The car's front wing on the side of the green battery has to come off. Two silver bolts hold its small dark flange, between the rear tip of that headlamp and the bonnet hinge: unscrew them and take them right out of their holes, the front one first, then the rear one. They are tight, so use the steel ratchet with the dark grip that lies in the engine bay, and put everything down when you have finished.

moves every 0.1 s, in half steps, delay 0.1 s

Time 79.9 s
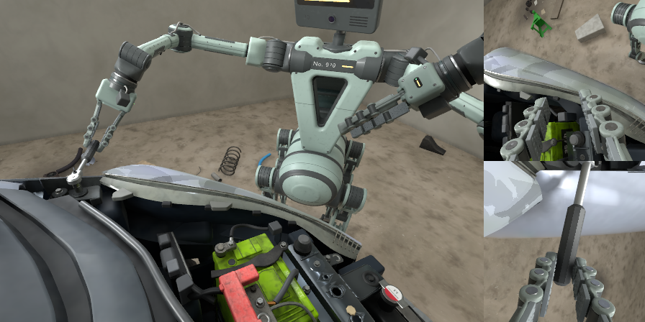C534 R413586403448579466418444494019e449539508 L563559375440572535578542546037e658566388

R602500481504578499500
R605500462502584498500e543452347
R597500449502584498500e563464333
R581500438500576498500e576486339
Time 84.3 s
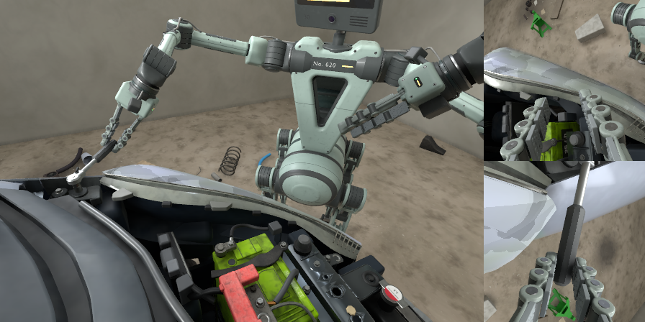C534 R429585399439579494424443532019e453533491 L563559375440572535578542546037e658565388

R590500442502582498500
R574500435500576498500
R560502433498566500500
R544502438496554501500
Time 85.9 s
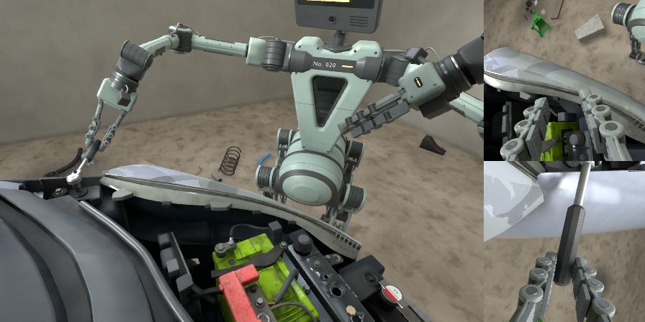C534 R407585402456580460419445480019e449542510 L563559375440572535578542546037e658566388

hold
R498500502
hold
hold
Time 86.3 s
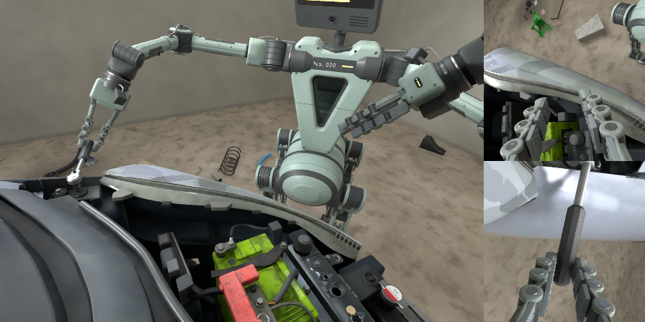C534 R406585402456579457420444478019e449542511 L563559375440572535578542546037e658566388

hold
R498500502
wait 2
R523500506502520500500
R552500508504542499500
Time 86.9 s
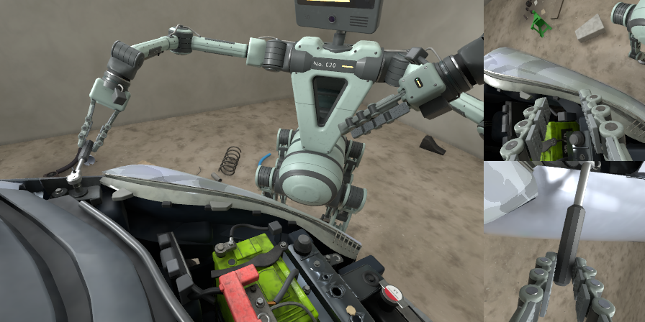C534 R407585402454579460419444483019e449542511 L563559375440572535578542546037e658566388

R581498499504562497500e509466434
R599500487501576496500e519454395
R605500470502584498500
R602498453502586498500
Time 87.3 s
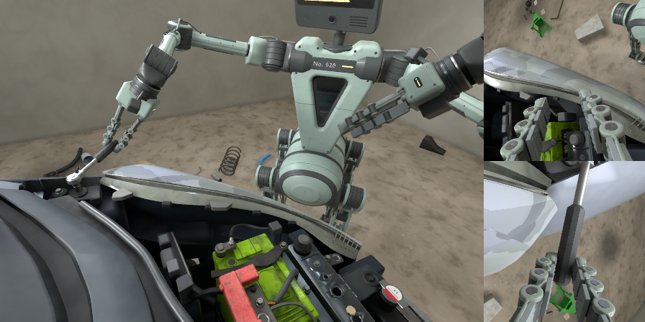C534 R427585400440580492422444528019e453534489 L563559375440572535578542546037e658565388

R589500438500582498500
R575500429500578500500
R557502432498564500500
R539502443496548501500
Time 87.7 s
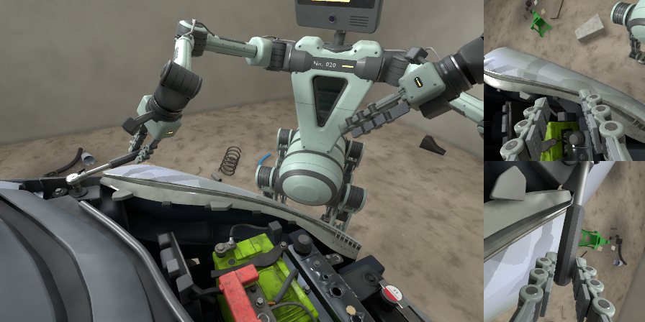C534 R444585386447579529452443567019e473534453 L563559375440572535578542546037e658565388

R510502484496510501500
R482500525498472500500
R454498554498444498500
R436498565500428498500 L498500500
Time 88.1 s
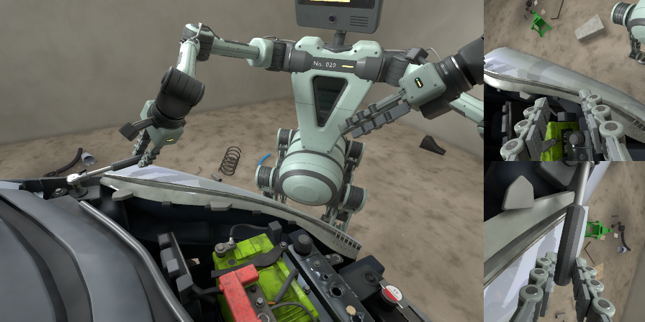C534 R440585391442580516440444557019e467533461 L563559375440572535578542546037e658565388

R420500564500420498500
R408500554500416498500e433514667
R399500539502414500500e453528656
R394502524502414502500e470542633
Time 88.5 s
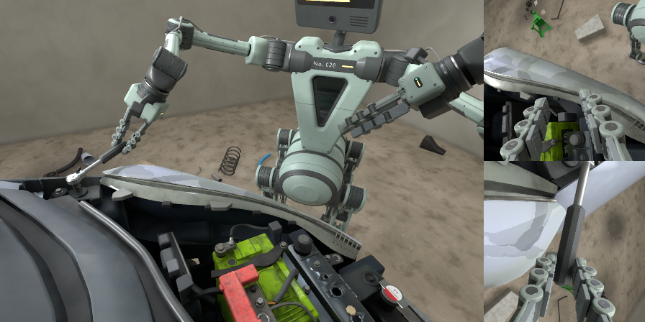C534 R422585401443580482418445515019e451536497 L563559375440572535578542546037e658566388

R406502508500424502500e485534592
R427502498500442502500
R471500497501476504500
R523500504501516504500 L502500500
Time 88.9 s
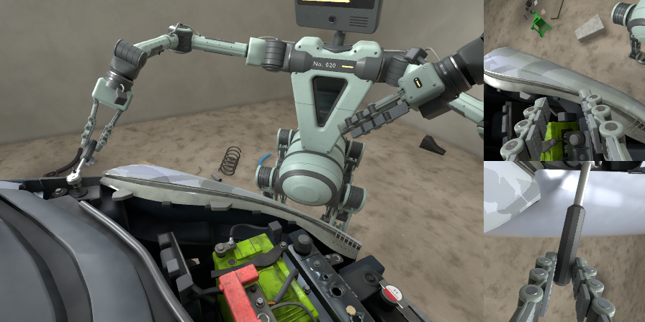C534 R407585402455580460418445482019e449541510 L562559375440572535578542546037e658566388

R567498501502550502500
R594498492502572498500
R606500476502582498500
R603498460502584498500e547458344
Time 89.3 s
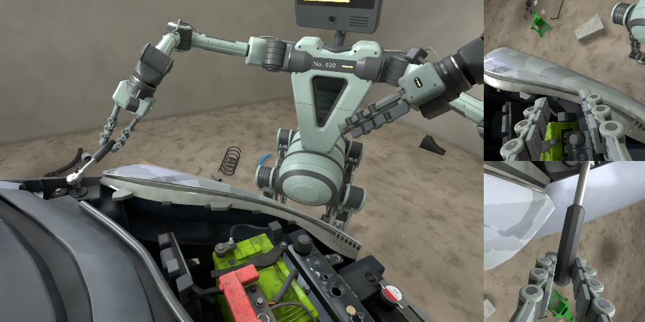C534 R425585400441580488420444523019e452535492 L563559375440572535578542546037e658566388

R594500444500584498500e568468335 L500500498
R580500432498580498500
R565500430498570500500
R544502438496554501500
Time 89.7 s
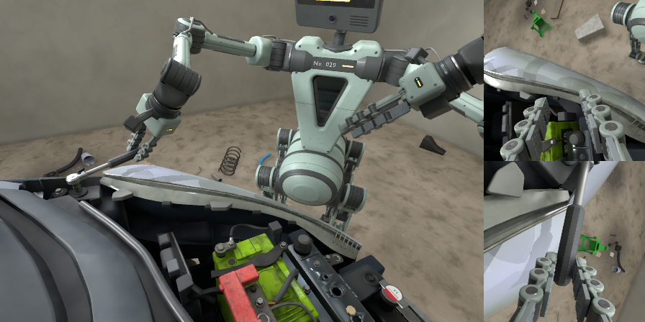C534 R443585387446580526448444564019e471532456 L563559374440572535578542546037e658565388

R521502466496526501500
R493500509496486501500
R465500544498454500500
R442498563498434498500
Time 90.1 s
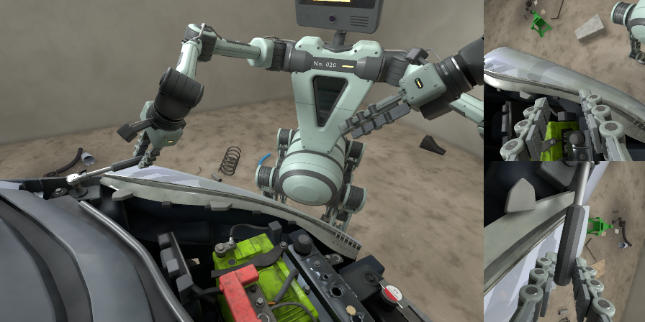C534 R441585390443580519443444560019e469532458 L563559375440572535578542546037e658565388

R426500565500422498500
R412502557502418500500
R402502545502416500500
R395502528502414500500
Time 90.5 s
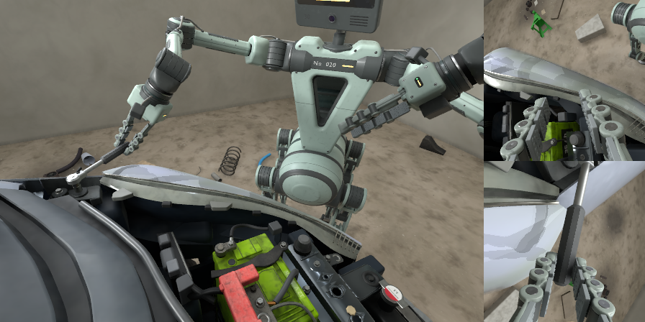C534 R425585401442580485419445521019e452535494 L563559375440572535578542546037e658565388

R399502515502420502500
R417502502501436504500
R449502496501460504500
R500500502500500502500e500496502
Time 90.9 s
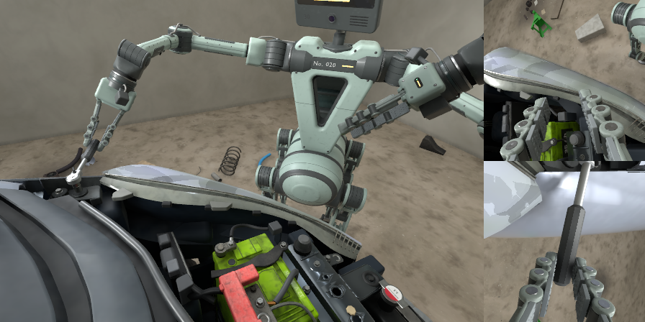C534 R407585402455580460418445481019e449542510 L563559375440572535578542546037e658565388

R549500504502538502500e506476473
R584498496502564502500
R601500483502578498500
R604498466502584498500
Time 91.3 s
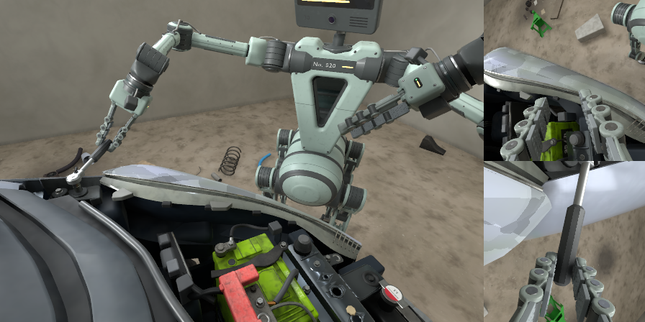C534 R423585401442579483419444518019e452535496 L563559375440572535578542546037e658566388

R599498451502584498500
R585500437500582498500
R571502429498576500500
R552502435498562500500
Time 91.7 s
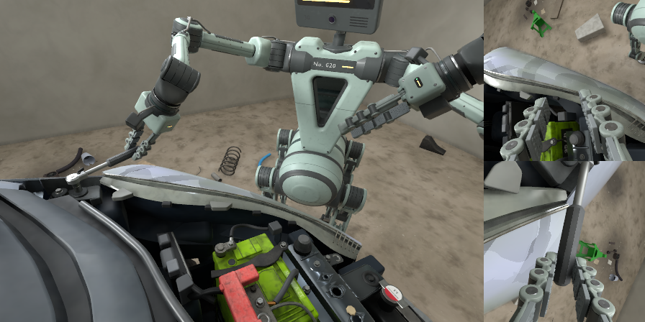C534 R443585387446580527449444565019e468532459 L563559375440572535578542546037e658566388

R534502450496542501500
R505502491496504501500
R477500532498466500500
R449498559498438498500e405472625
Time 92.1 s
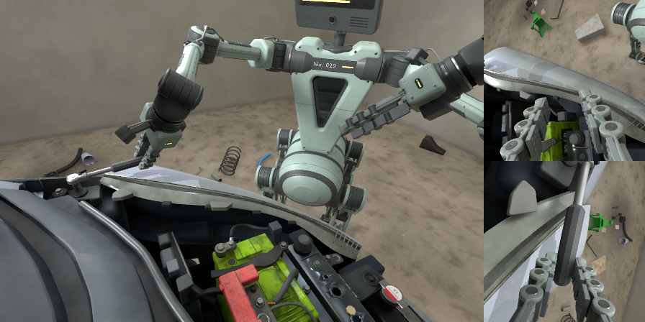C534 R444585386445579526450444566019e471533455 L563559375440572535578542546037e658566388

R432500566500426498500 L498500500
R417502561500420498500
R407502552502416500500
R398502535502414502500
